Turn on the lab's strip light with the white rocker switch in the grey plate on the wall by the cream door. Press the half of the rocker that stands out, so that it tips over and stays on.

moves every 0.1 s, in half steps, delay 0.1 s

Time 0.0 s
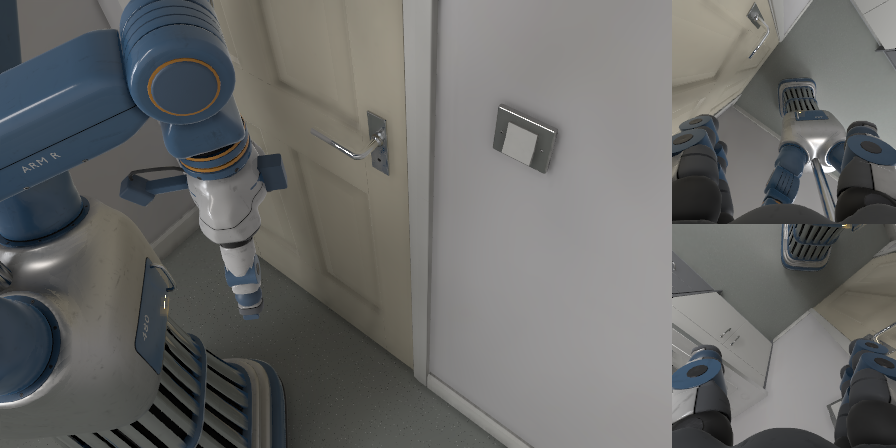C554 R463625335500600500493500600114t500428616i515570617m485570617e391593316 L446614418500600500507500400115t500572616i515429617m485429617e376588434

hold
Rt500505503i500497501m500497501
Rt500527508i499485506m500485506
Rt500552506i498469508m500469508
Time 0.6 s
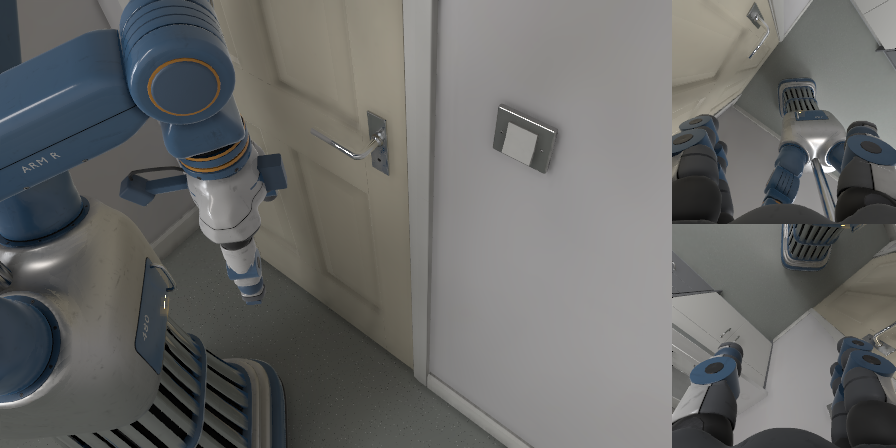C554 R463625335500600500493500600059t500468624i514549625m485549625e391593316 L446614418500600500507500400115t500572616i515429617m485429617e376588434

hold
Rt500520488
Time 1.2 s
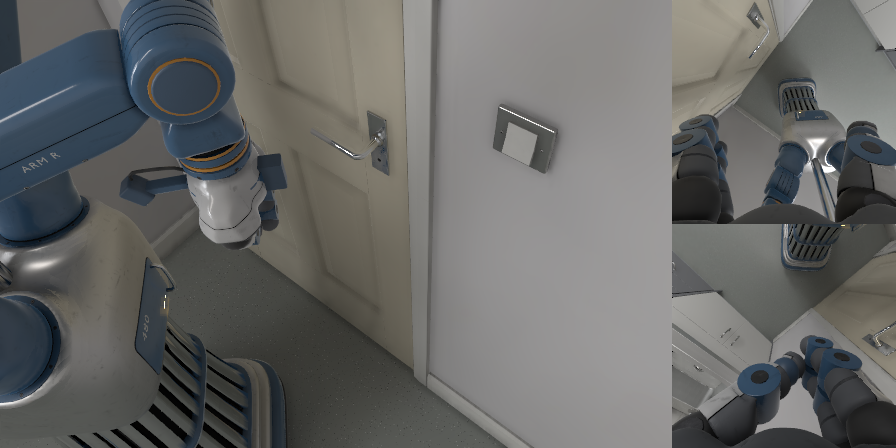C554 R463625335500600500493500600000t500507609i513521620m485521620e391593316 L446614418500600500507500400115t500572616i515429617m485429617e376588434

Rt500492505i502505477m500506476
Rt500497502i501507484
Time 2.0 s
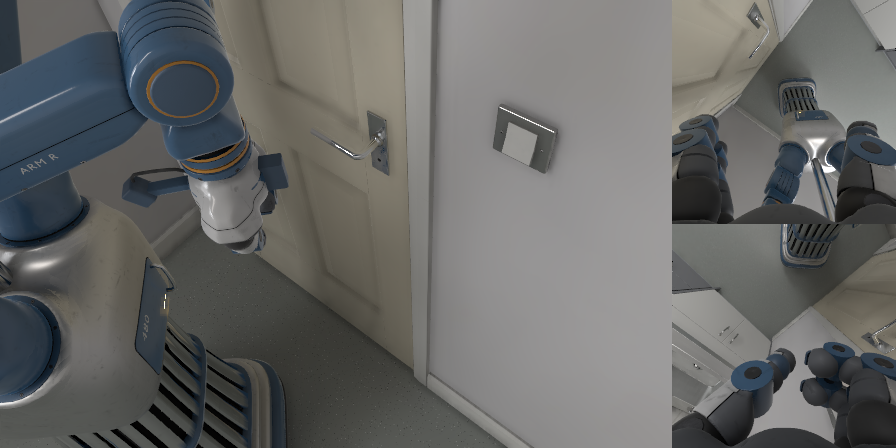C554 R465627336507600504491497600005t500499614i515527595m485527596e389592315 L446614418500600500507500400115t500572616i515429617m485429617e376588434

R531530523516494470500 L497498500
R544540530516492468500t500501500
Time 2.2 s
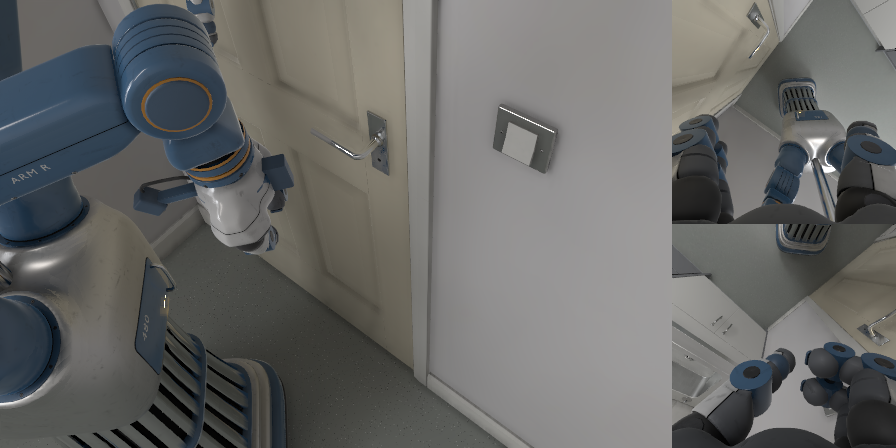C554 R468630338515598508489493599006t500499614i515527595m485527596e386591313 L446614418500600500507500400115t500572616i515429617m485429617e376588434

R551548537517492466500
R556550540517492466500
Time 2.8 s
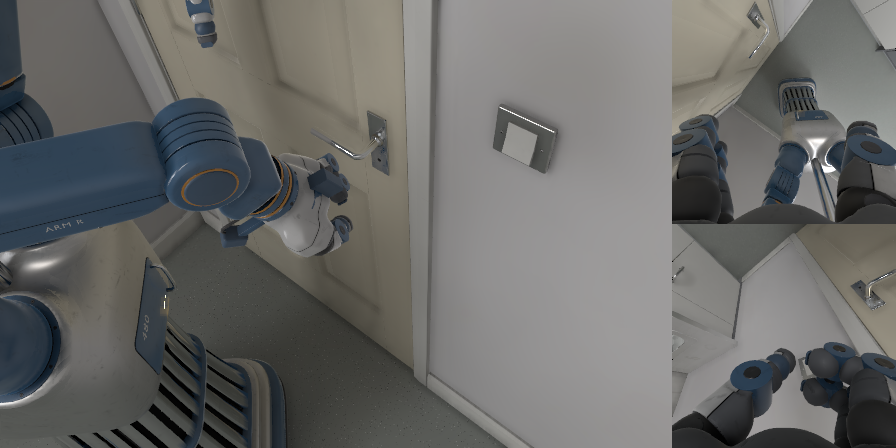C554 R487647352550581531473481594006t500499614i515527595m485527596e387592310 L445614418500600500507500400115t500572616i515429617m485429617e376588434

R559550543516492465500t500501500
R559548543517492466500
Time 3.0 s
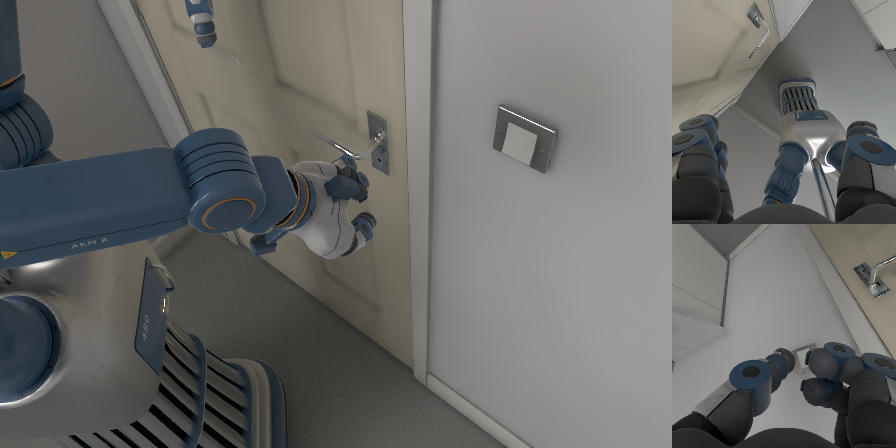C554 R492651356557574535469480593006t500499615i515527595m485527596e391594310 L446614418500600500507500400115t500572616i515429617m485429617e376588434

R559546543517492466500t500501500
R559546543519492465500
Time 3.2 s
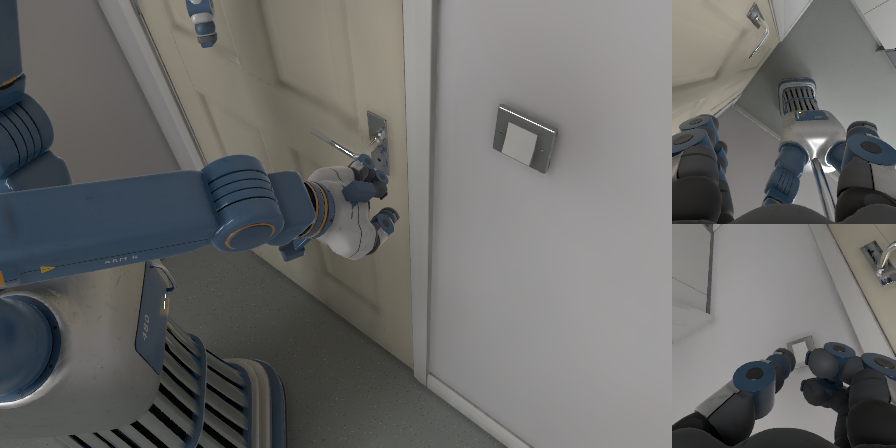C554 R498656360564564542464478591005t500499614i515527595m485527596e396597309 L446614418500600500507500400115t500572616i515429617m485429617e376588434

R559546546519492465500
R562544546517492466500
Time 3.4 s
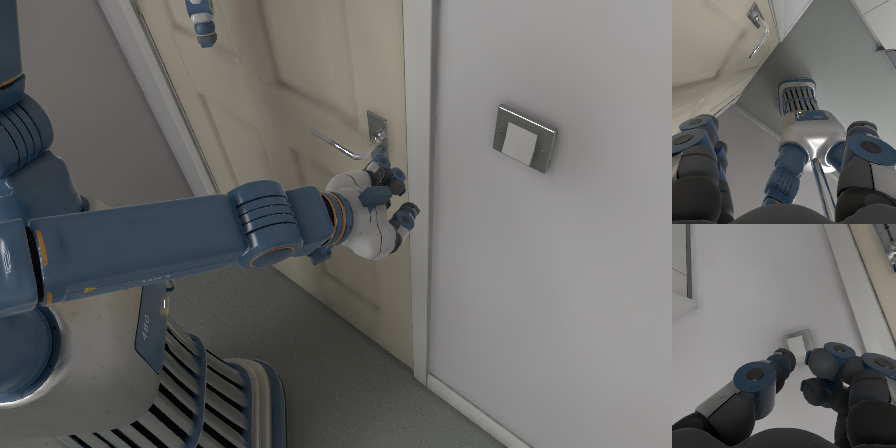C554 R505662365570553548458477588005t500499614i515527595m485527596e403603306 L446614418500600500507500400115t500572616i515429617m485429617e376588434

R563540547516492465500
R561536544517492463500
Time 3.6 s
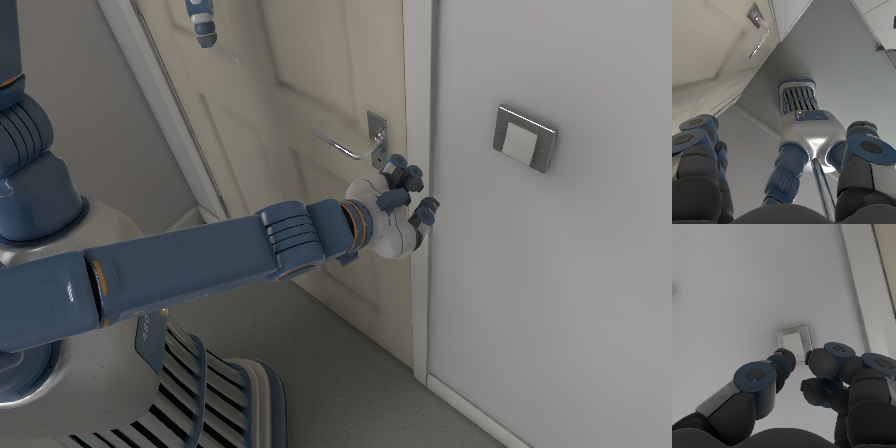C554 R512666371575541552453477585005t500500614i515527595m485527596e412612304 L446614418500600500507500400115t500572616i515429617m485429617e376588434

R556530543519490465500
R552524538517490466500
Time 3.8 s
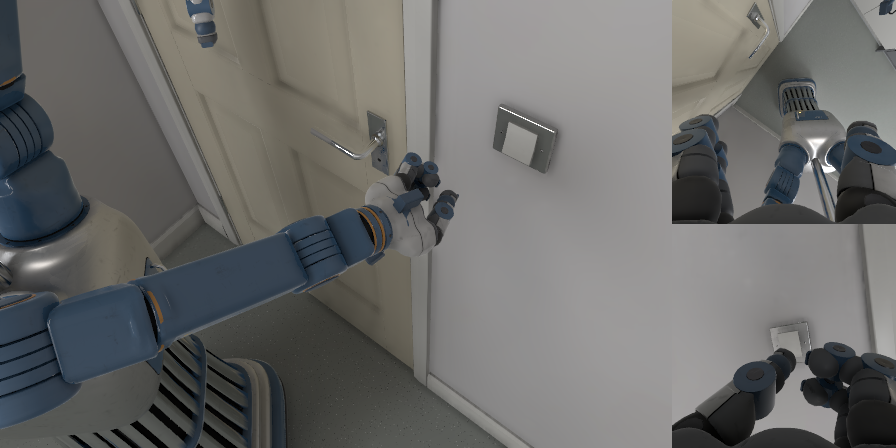C554 R519670377577524559445479581005t500500614i515527595m485527596e419625301 L446614418500600500507500400115t500572616i515429617m485429617e376588434

R545518534517492466500
R535510527517494469500
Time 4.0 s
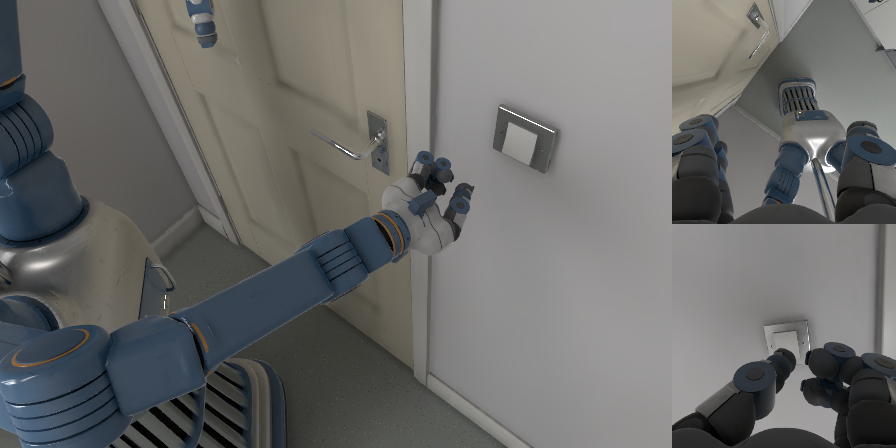C554 R524672380578511562441481578005t500500614i515527595m485527596e425638299 L446614418500600500507500400115t500572616i515429617m485429617e376588434

R527504519514494475500
R516502510509496483500
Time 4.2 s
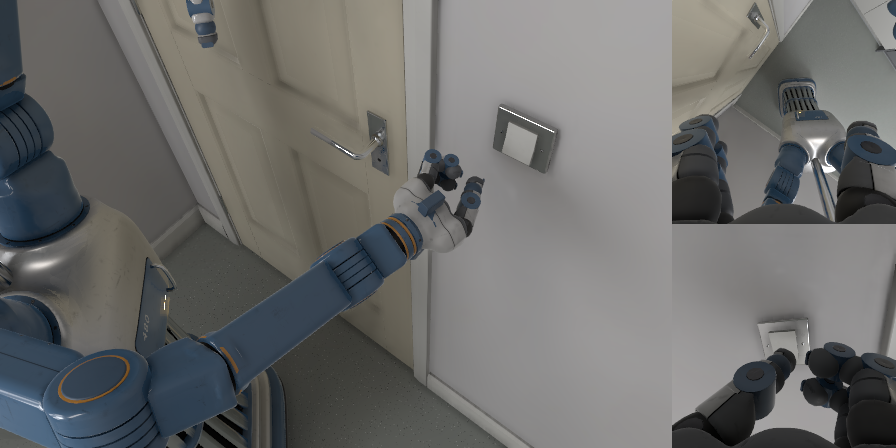C554 R526672382577504564438482576005t500500614i515527595m485527596e428649298 L446614418500600500507500400115t500572616i515429617m485429617e376588434

R506502503
hold
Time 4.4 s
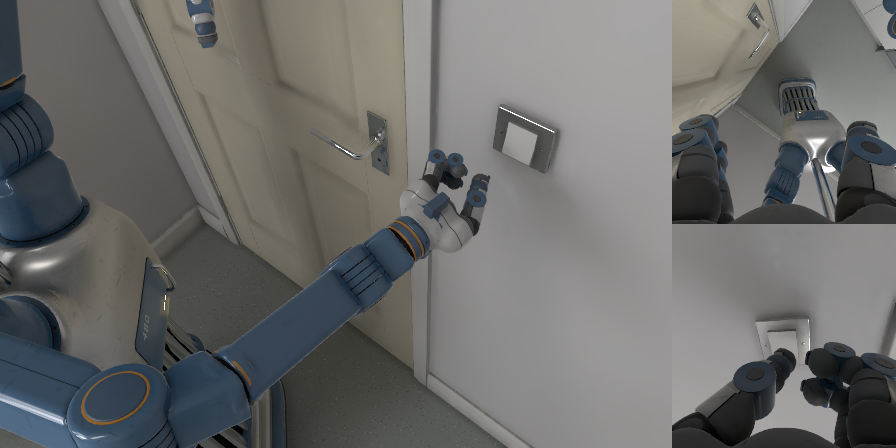C554 R527673382577500564437483576005t500500614i515527595m485527596e429653298 L446614418500600500507500400115t500572616i515429617m485429617e376588434

hold
hold
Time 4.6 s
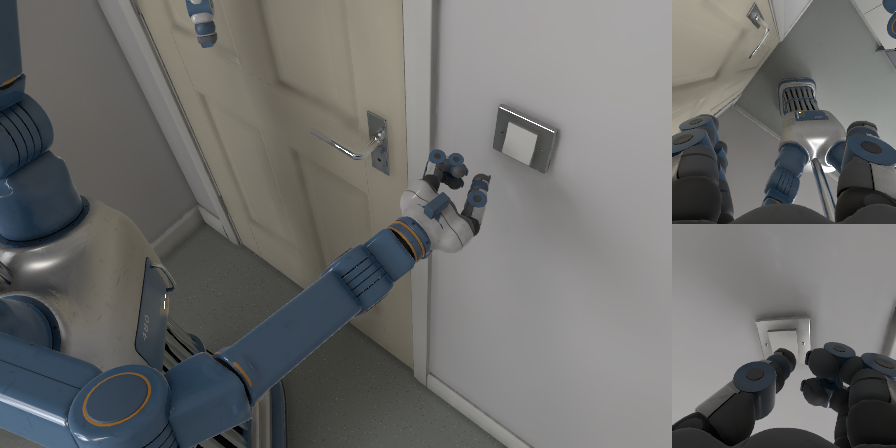C554 R527672382577500564437483576005t500500614i515527595m485527596e429653298 L446614418500600500507500400115t500572616i515429617m485429617e376588434

hold
R510498507
R521496516
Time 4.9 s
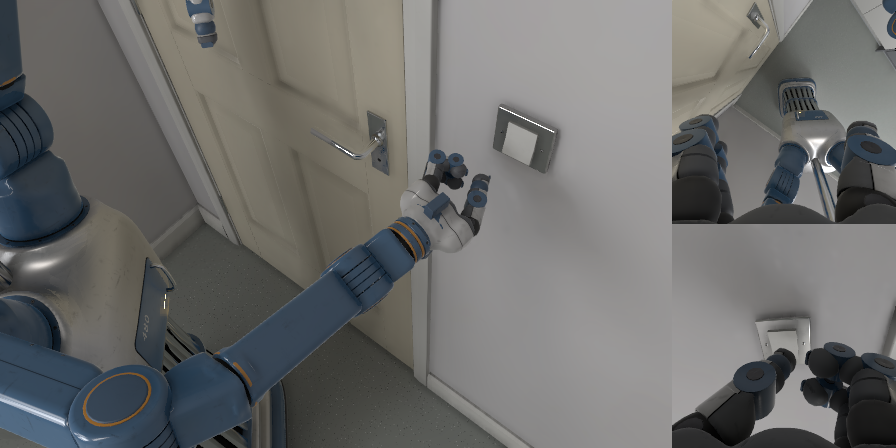C554 R527673382577500564437483576005t500500614i515527595m485527596e429654299 L446614418500600500507500400115t500572616i515429617m485429617e376588434

R530494521
R532496521
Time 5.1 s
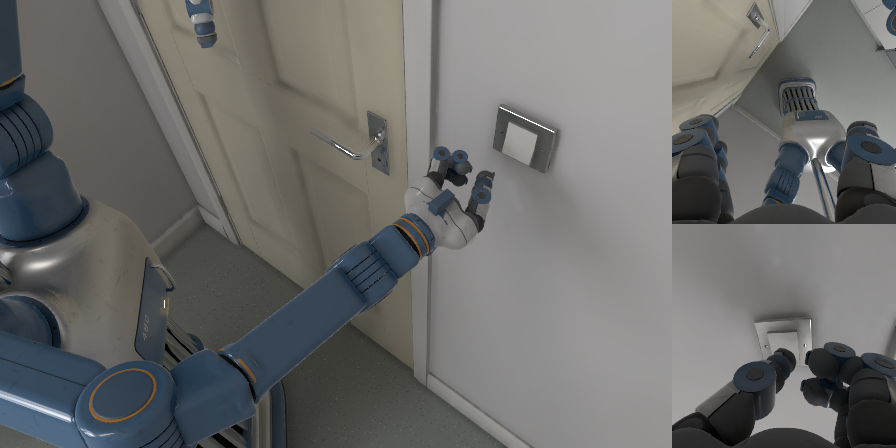C554 R530672384577500564437483576005t500500614i515527595m485527596e431656302 L446614418500600500507500400115t500572616i515429617m485429617e376588434

R528498520
R521498518
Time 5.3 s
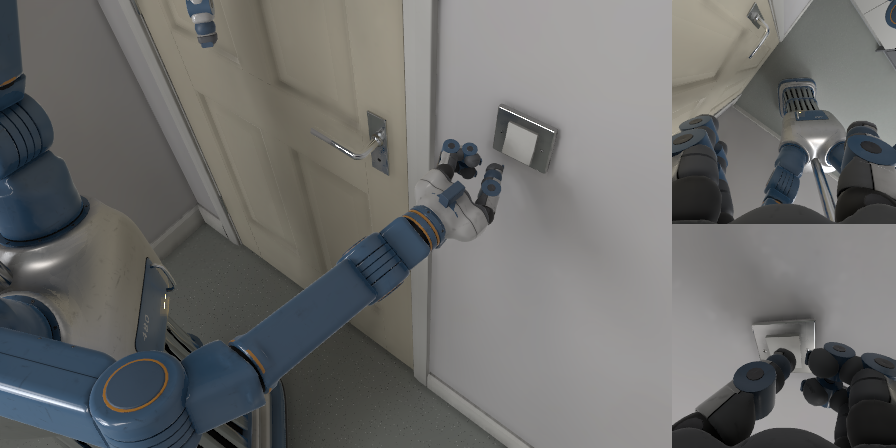C554 R534672387577500564437483576005t500500614i515527595m485527596e432659305 L446614418500600500507500400115t500572616i515429617m485429617e376588434

R515498516
R511498511
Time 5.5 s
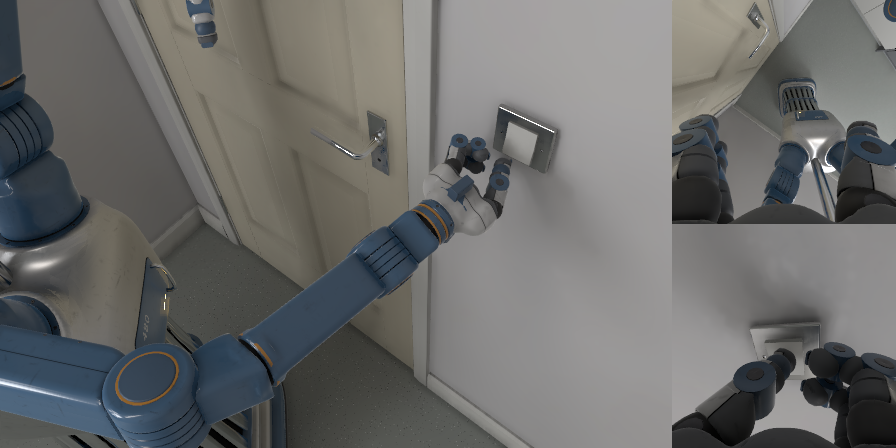C554 R536672389577500564437483576005t500500614i515527595m485527596e433661308 L446614418500600500507500400115t500572616i515429617m485429617e376588434

R508498511
R510498513
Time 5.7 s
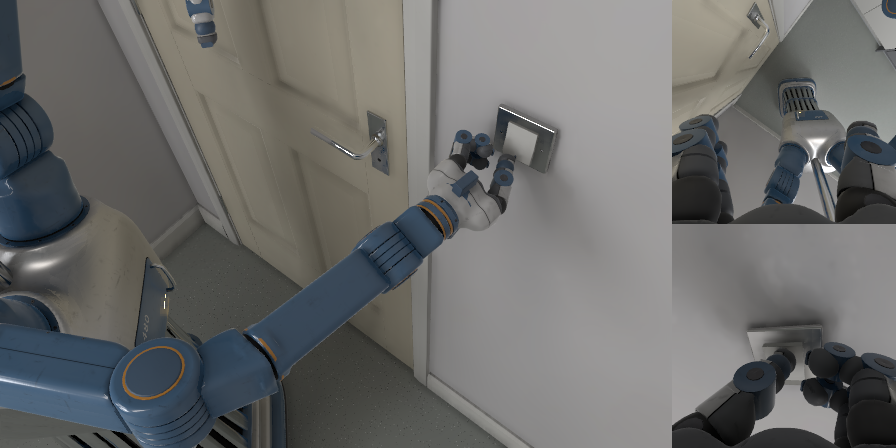C554 R537672390577500564437483576005t500500614i515527595m485527596e434662310 L446614418500600500507500400115t500572616i515429617m485429617e376588434

R510498516
R511500514
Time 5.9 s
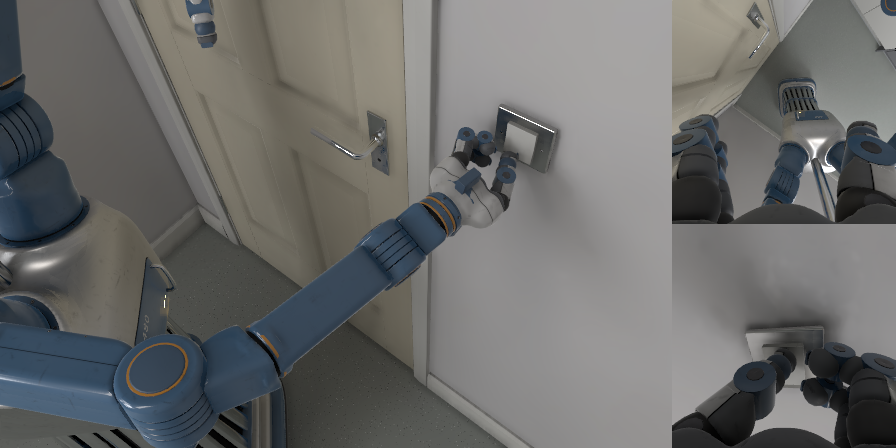C554 R538672391577500564437483576004t500501613i515527595m485527596e434663311 L445614418500600500507500400115t500572616i515429617m485429617e376588434

R507498516t500498501
hold
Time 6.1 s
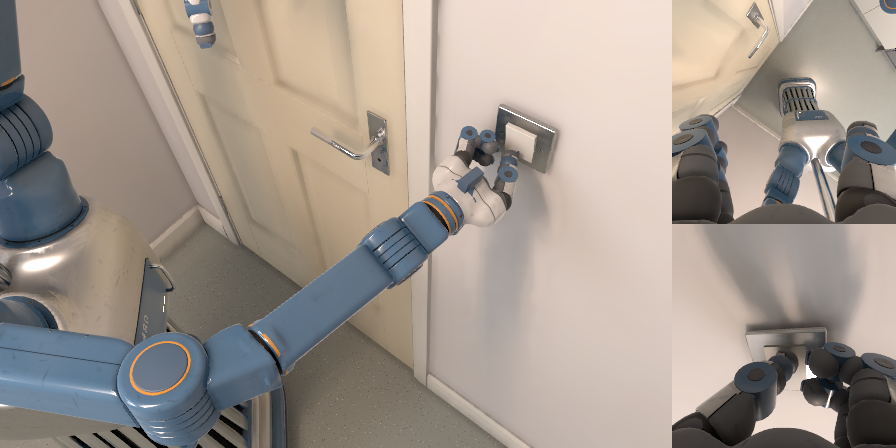C554 R539672391577500564437482576002t500503612i515527595m485527596e434664312 L445613417500600500507500400115t500572616i515429617m485429617e376588434

R503498517
Rt500494504
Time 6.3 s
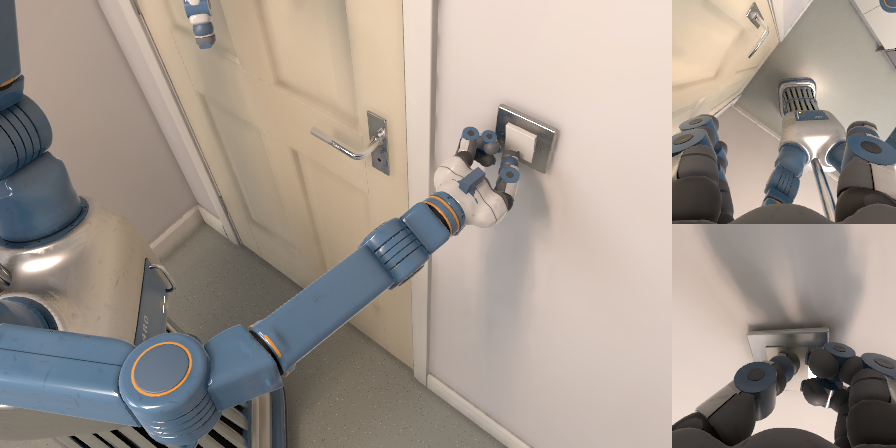C554 R539672390577500564437482576002t500503612i515527595m485527596e434664312 L445613417500600500507500400115t500572616i515429617m485429617e376588434

R500498517
R491498506t500493504
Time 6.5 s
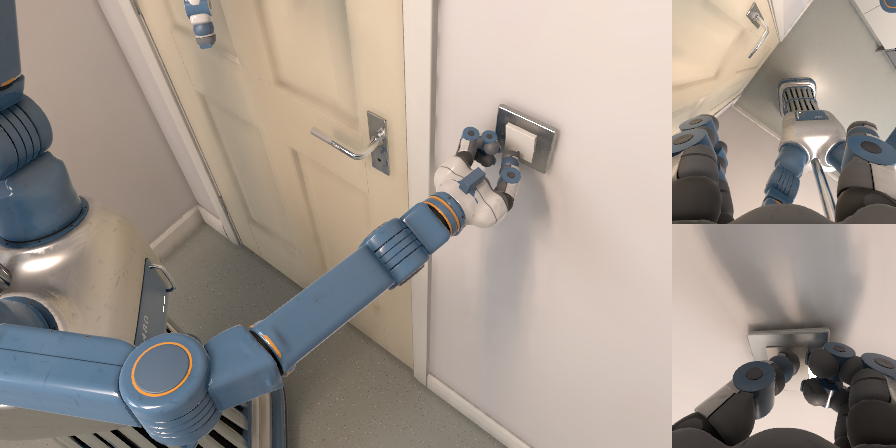C554 R539672391577500564437482576003t500502612i515527595m485527596e434664312 L445613417500600500507500400115t500572616i515429617m485429617e376588434

R480498489
R462498462t500495503e482468442
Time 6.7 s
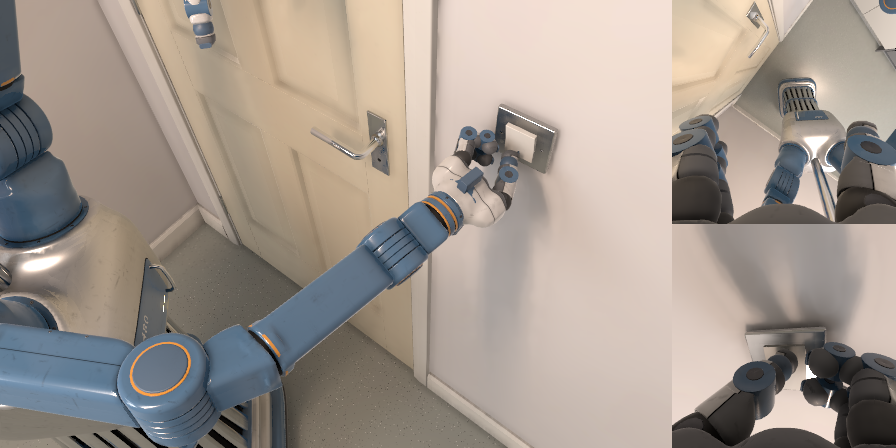C554 R538672391577500564437483576006t500499615i515527595m485527596e434661309 L446614418500600500507500400115t500572616i515429617m485429617e376588434

R441498437t500501500e468456419
R428498428e459454414
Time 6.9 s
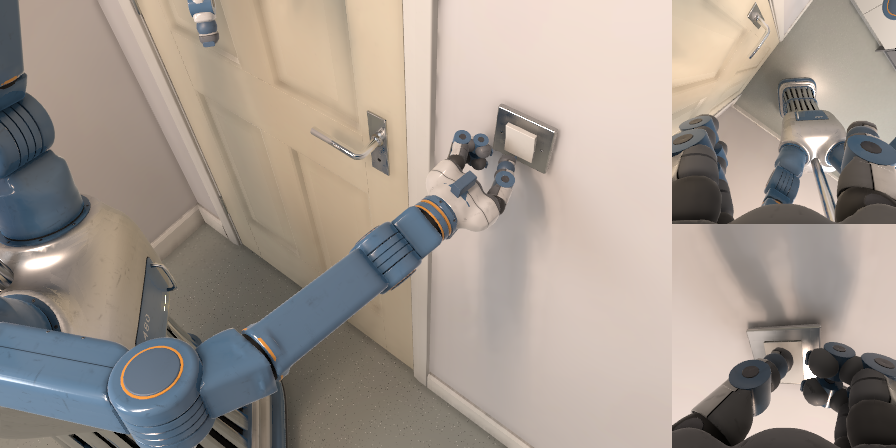C554 R533672386577500564437483576009t500496616i515527595m485527596e431656301 L446614418500600500507500400115t500572616i515429617m485429617e376588434

R428500430t500503498
R434500436
